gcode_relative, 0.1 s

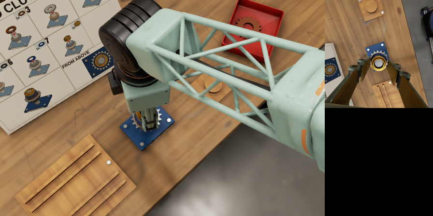R 990 59 119, 0 0 -100, -89 45 0, 57. Camera 753 228 930, 25 -24 -94, -68 -74 1

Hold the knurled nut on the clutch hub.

G91 G1 X0.0 Y-0.1 Z0.5 A0.0 B0.0 C9.1 S57.2
